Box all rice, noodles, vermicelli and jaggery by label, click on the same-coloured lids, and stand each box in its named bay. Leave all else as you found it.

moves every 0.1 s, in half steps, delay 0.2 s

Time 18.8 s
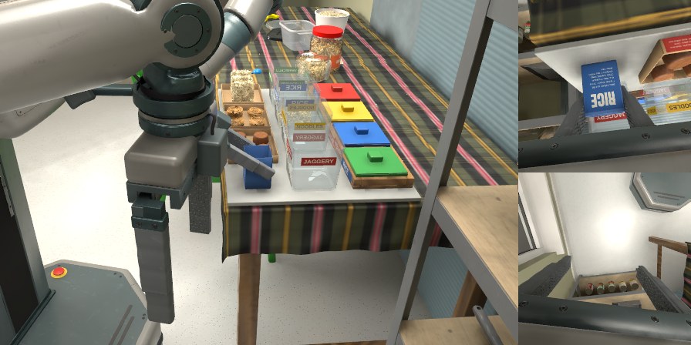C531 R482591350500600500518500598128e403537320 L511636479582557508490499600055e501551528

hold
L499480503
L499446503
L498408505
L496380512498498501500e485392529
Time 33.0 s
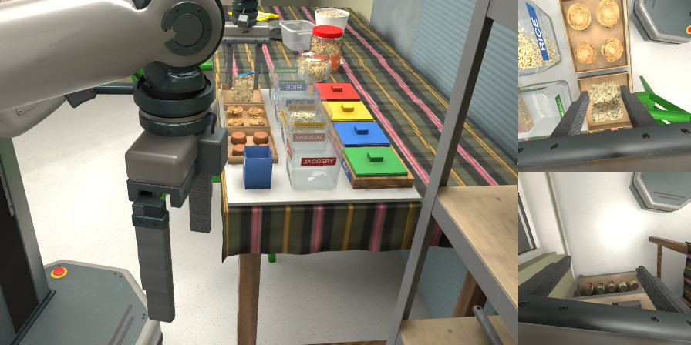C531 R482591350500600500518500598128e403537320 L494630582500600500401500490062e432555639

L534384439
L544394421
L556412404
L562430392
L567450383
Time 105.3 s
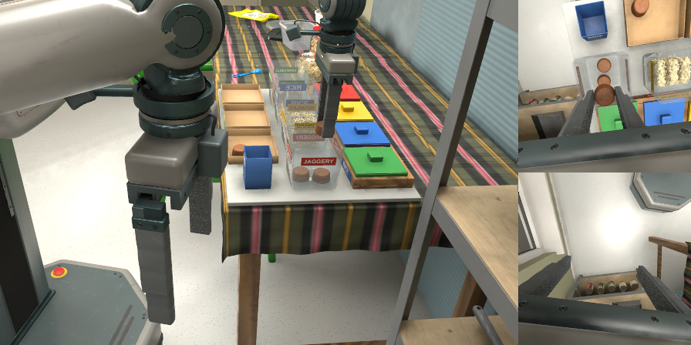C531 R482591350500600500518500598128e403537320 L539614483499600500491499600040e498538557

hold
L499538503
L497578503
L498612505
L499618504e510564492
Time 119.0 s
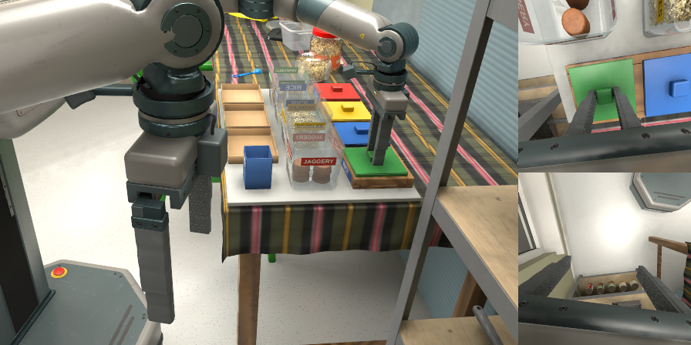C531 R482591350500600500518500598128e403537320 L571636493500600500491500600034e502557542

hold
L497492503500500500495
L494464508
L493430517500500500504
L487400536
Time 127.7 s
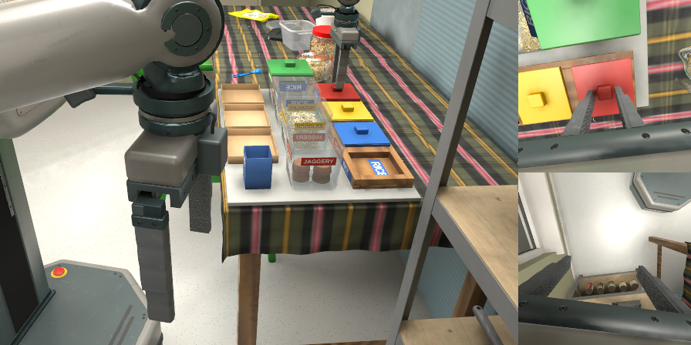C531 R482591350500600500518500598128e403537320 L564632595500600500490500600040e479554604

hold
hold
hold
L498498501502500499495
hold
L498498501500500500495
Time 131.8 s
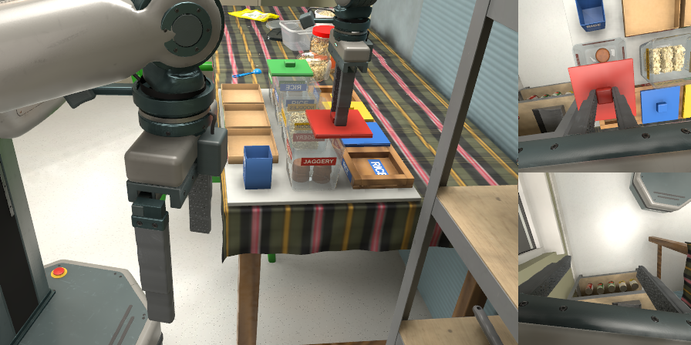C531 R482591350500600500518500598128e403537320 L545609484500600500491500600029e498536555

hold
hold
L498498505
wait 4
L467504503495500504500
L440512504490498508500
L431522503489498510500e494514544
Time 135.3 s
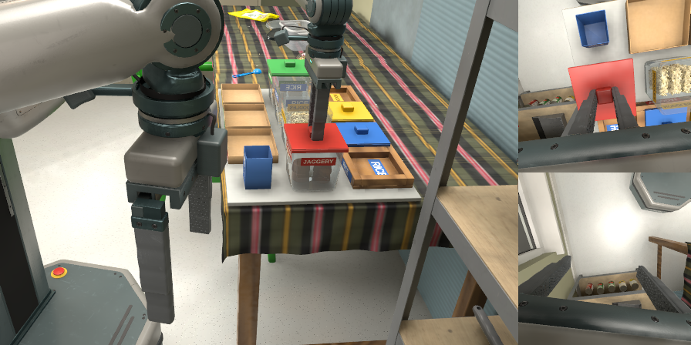C531 R482591350500600500518500598128e403537320 L534617483500600500491500600029e498538560

hold
hold
L498496505
L499468504
L504438511e493466498
L524422532
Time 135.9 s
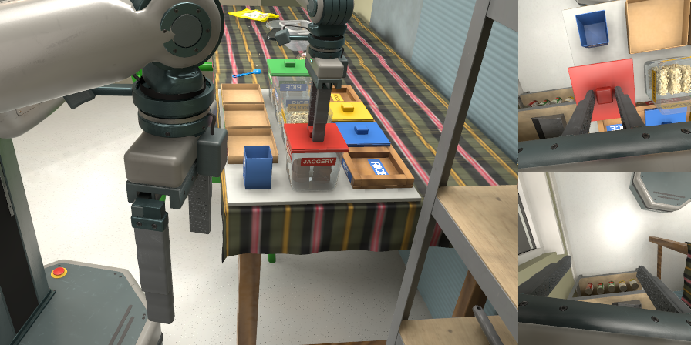C531 R482591350500600500518500598128e403537320 L534617483500600500491500600040e498538560

L544430561
L564466586
L575504601
L579538606
L579558606
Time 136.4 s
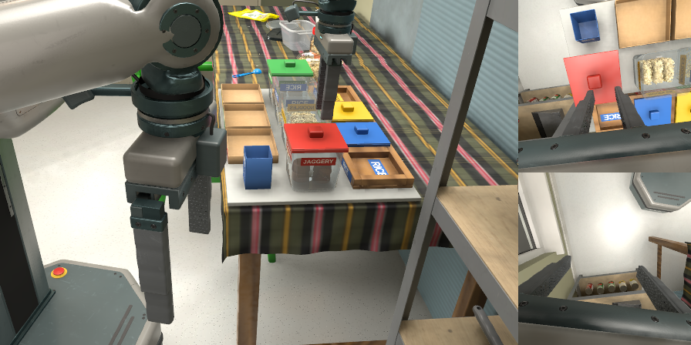C531 R481591350500600500518500598128e403537320 L539606490500600500490500600040e496533563

L579566604
L578570602501500497500
L578572602e504550511
L575570601e507546502
L568562593
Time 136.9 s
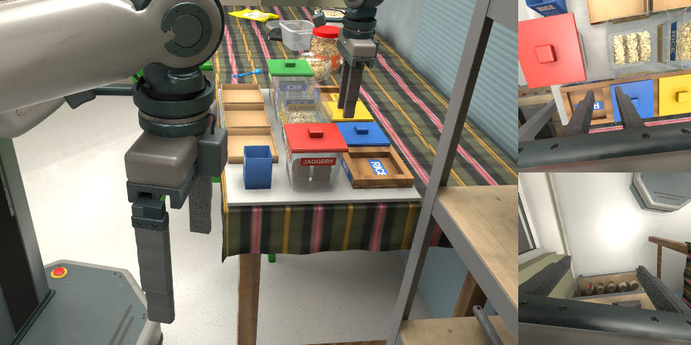C531 R482591350500600500518500598128e403537320 L555616509499600500491500600040e496542570

L556550576
L535534551
hold
L507506513
hold
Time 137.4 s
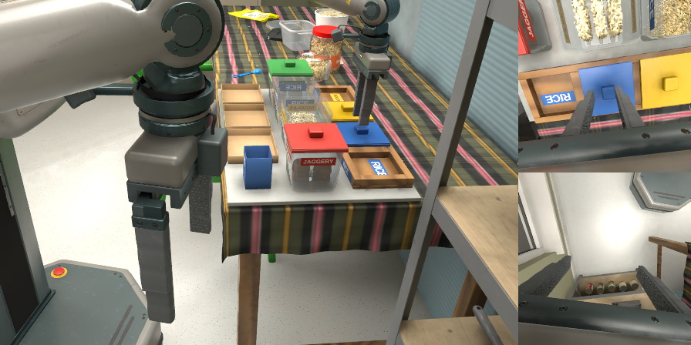C531 R482591350500600500518500598128e403537320 L568628525499600500491500600040e496549571

hold
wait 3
L497498499
hold
L497498499
hold
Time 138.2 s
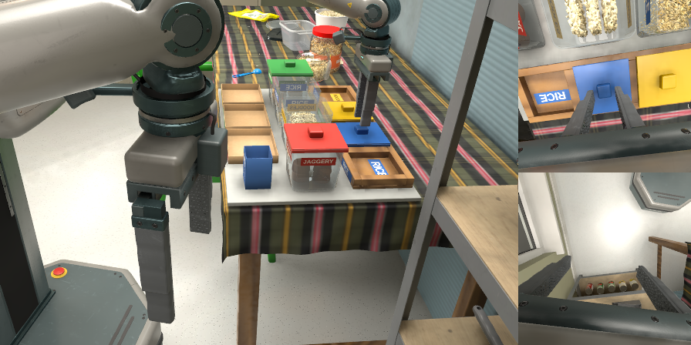C531 R482591350500600500518500598128e403537320 L569629527500600500491500600040e496550571

hold
L498514501
L501528502
L501540502
L501542502
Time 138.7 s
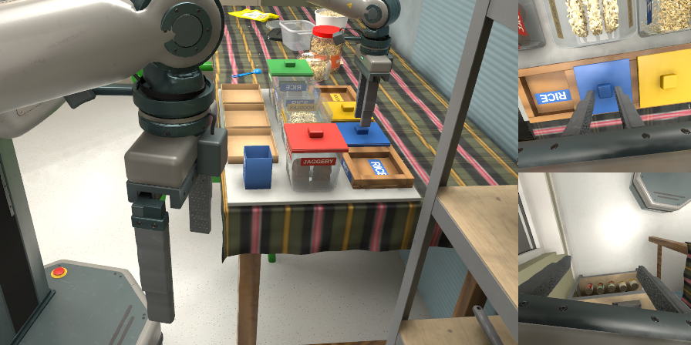C531 R482591350500600500518500598128e403537320 L569629526500600500491500600040e496550571

L498532501
L498518501
hold
hold
hold
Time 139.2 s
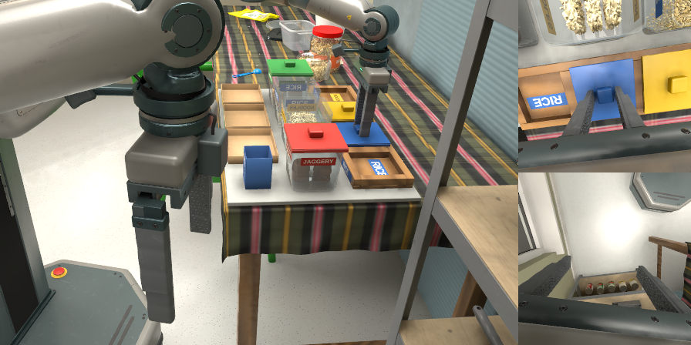C531 R482591350500600500518500598128e403537320 L569636526500600500491500600040e497554570

L499500503500500500495
hold
L498498501500500500495
L496498501500500500495
L496498501500500500495
L497498503500500500495
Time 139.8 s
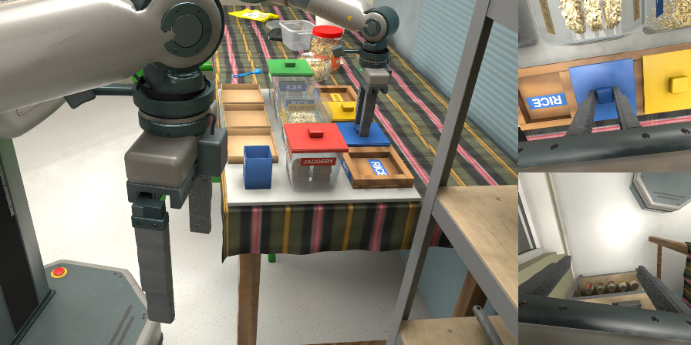C531 R482591350500600500518500598128e403537320 L569636526500600500491500600033e497554570

L499498503
L499498503500500500495
L498492501
L497464503
L494430506
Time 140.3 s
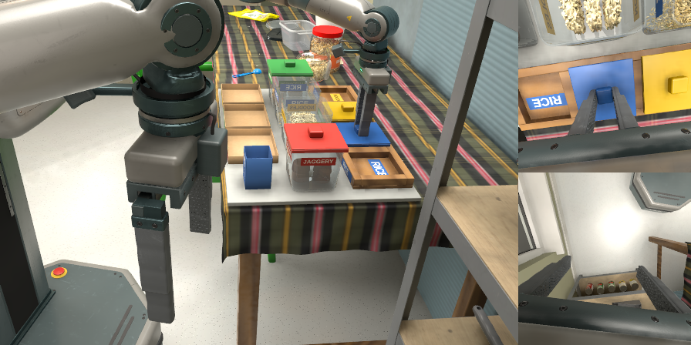C531 R482591350500600500518500598128e403537320 L569636527500600500491500600029e497554570

L484396516
L473378526
L456378545
L440392563
L423418584e444454602
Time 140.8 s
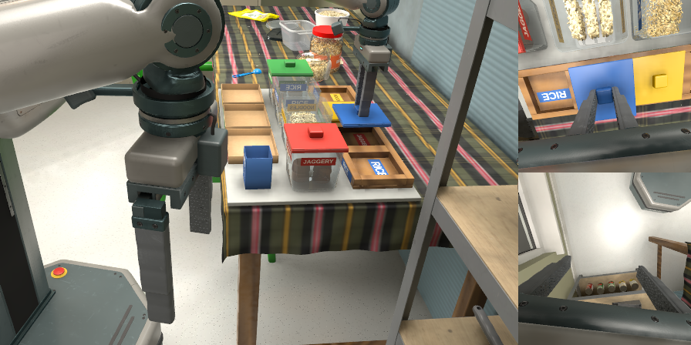C531 R482591350500600500518500598128e403537320 L567621529500600500491500600029e495547573

L413446598e434468614
L405472605e427482619
L403488606
L411498597
L425502581
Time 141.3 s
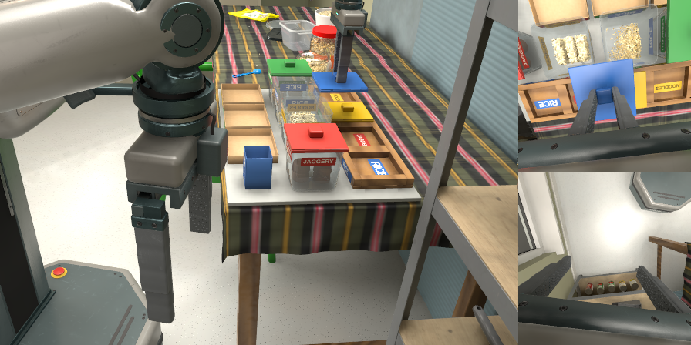C531 R482591350500600500518500598128e403537320 L553608545501600500491500600029e485539593

L449502554
hold
hold
hold
hold
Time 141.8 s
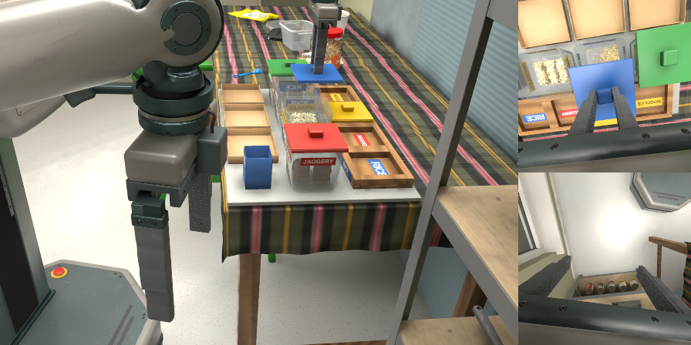C531 R482591350500600500518500598128e403537320 L541608558500600500491500600029e473540609

hold
hold
L467504503494500502500
L442512503489500506500
L431522503487500507500
L441528501489500506500
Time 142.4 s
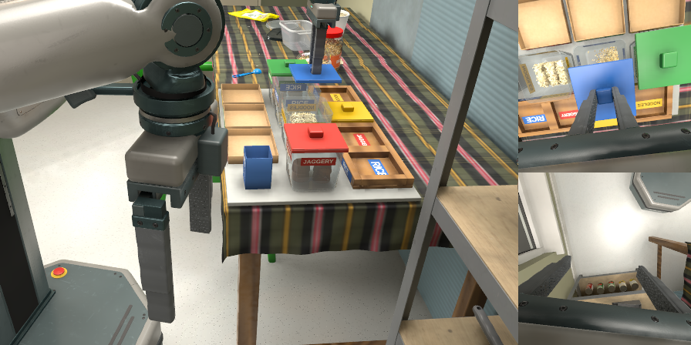C531 R482591350500600500518500598128e403537320 L540609558499600499491501600029e473540610

L462528501493500505500
L480524498
L488516496
L491510493
L492506494502500499500
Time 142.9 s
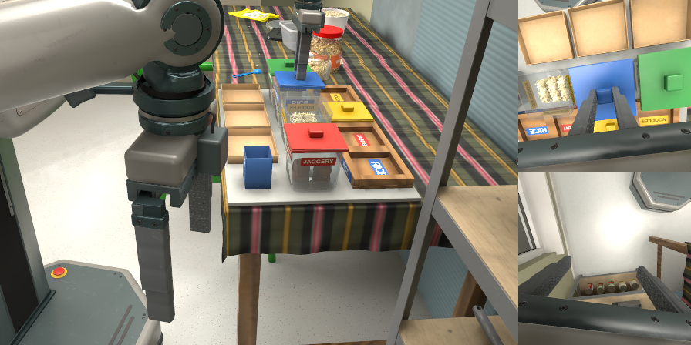C531 R482591350500600500518500598128e403537320 L531613558496600494490506599029e467544616

L494504496505500496500
L495508498508502493500
L497512499510502492500e504492494
L498520501508500493500
L499526503
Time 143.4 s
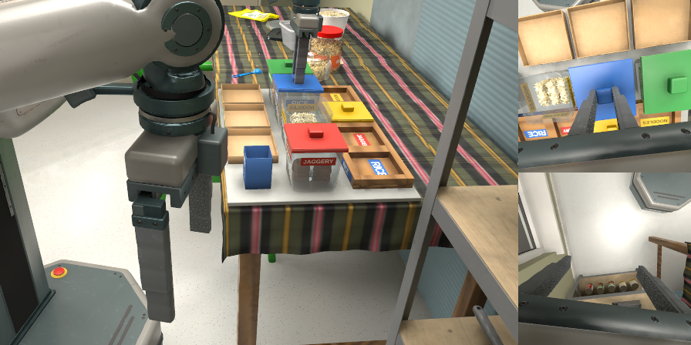C531 R482591350500600500518500598128e403537320 L530616557498600496491503600029e467544616

L499532503
L499540504
L499542504500500500500
L499536504
L499520504
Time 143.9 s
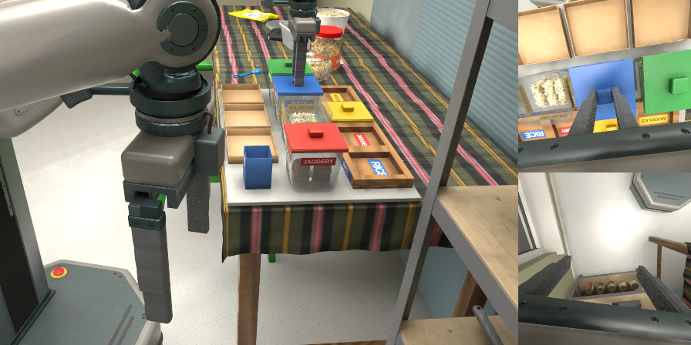C531 R481591350500600500518500598128e403537320 L530617557501600499491501600029e468544616

L499502504
L499498504
hold
L497498503500500500500
L497498503
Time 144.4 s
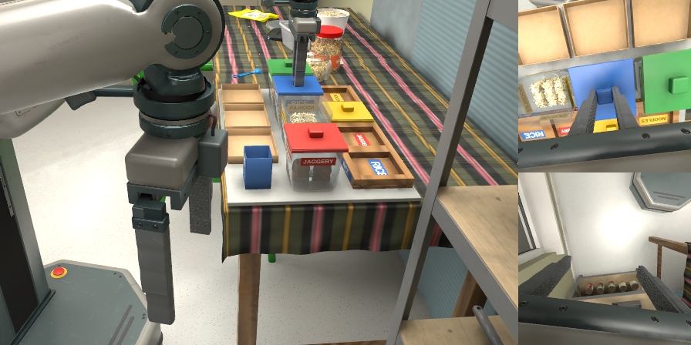C531 R482591350500600500518500598128e403537320 L530617557501600500491500600029e468544616

hold
hold
L498498501500500500511
hold
L498500501
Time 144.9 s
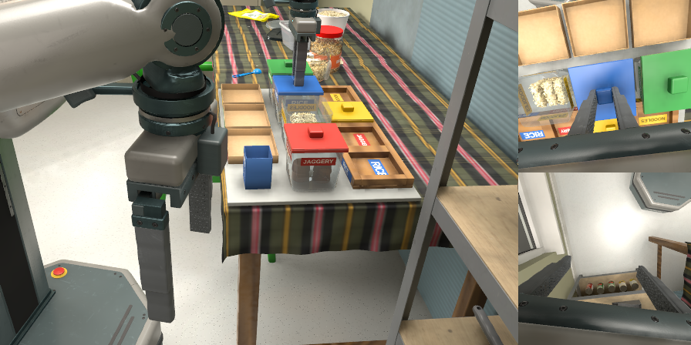C531 R482591350500600500518500598128e403537320 L530617557501600500491500600029e467544616

hold
L500494500
L504466501
L516438503
L551442506
L587470508e547484447
L614516511e563498431
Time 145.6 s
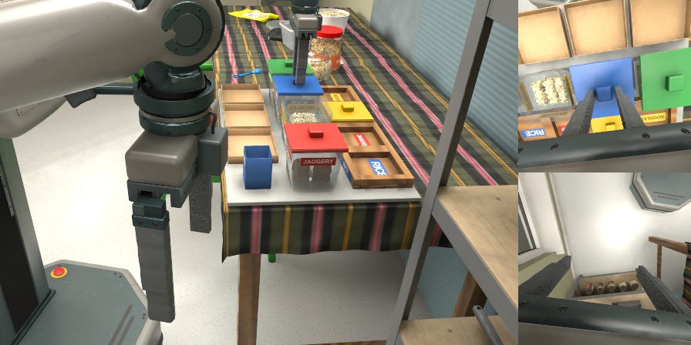C531 R482591350500600500518500598128e403537320 L531615557501600500491500600040e468543616

L623550512
L624572514
L617582514
L599582512
L577576509
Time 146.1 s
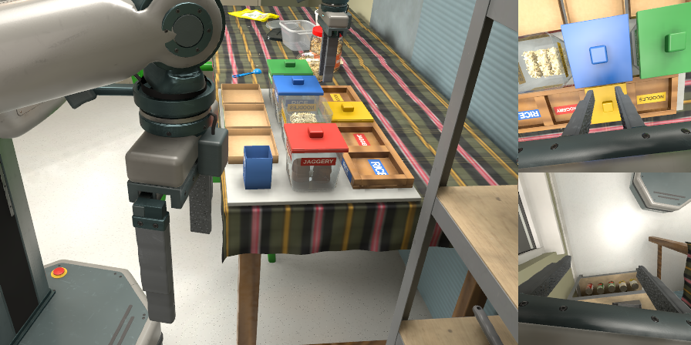C531 R482591350500600500518500598128e403537320 L551615559500600499491501600040e478542604

L549554506
hold
hold
hold
hold
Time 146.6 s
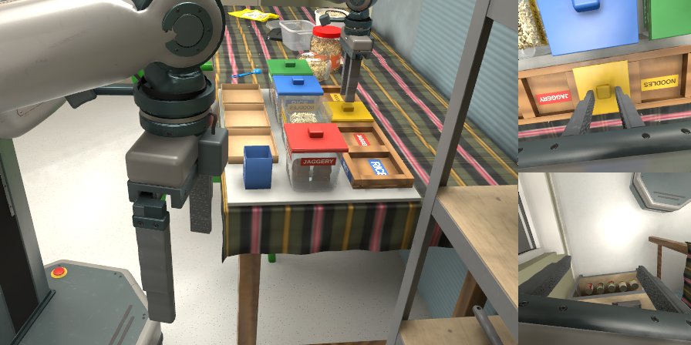C531 R482591350500600500518500598128e403537320 L565628561500600499491501600040e486550593

hold
hold
hold
L499512498
L501526496501500502500
L500540494
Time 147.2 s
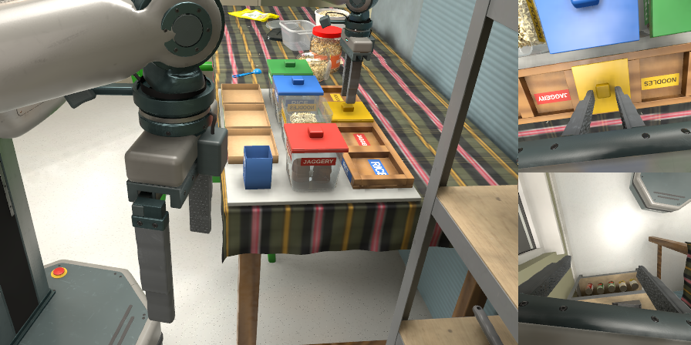C531 R482591350500600500518500598128e403537320 L566629561501600500491500600040e487550593

L501544496
L499532498
L498518501
hold
hold
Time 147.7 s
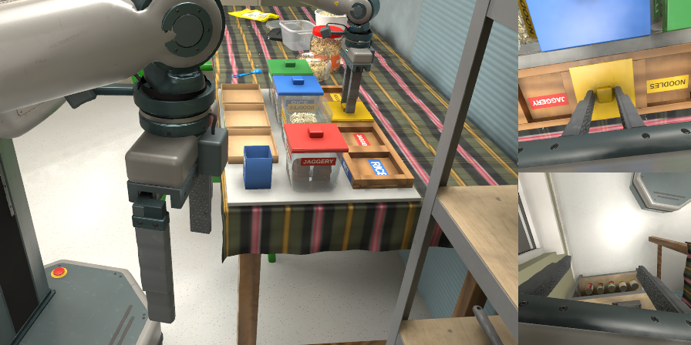C531 R482591350500600500518500598128e403537320 L566635560499600500491500600040e488554591

hold
L498498501500500500495
hold
L498498501500500500495
hold
L498498501500500500495
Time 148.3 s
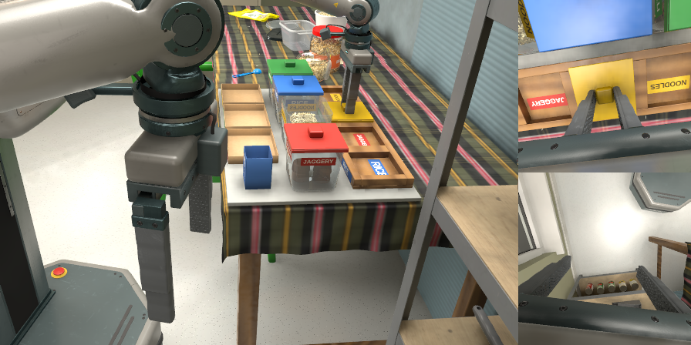C531 R482591350500600500518500598128e403537320 L566636560500600500491500600035e488554591

hold
L498492501
L497464499
L496428495499500498495
L489392487
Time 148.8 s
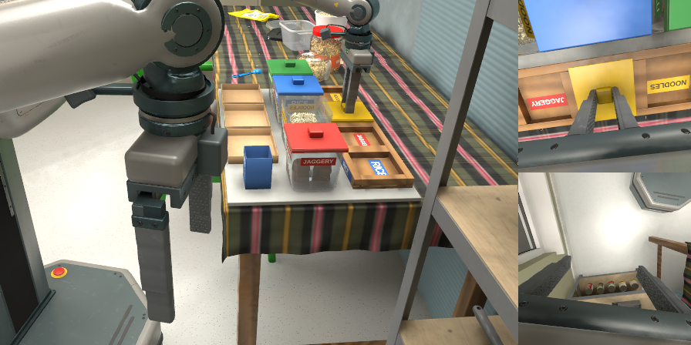C531 R482591350500600500518500598128e403537320 L566636560499600500491500600029e488554591

L481374475e495434498
L469372454e495432493
L457384432
L443412410501500502500
L431440393
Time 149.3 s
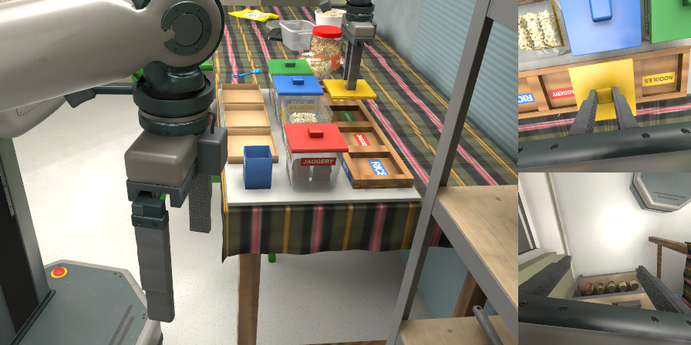C531 R482591350500600500518500598128e403537320 L563616555501600500491500600029e486545593

L425472382
L424494380
L430506391
L441510408e514492472
L459506438
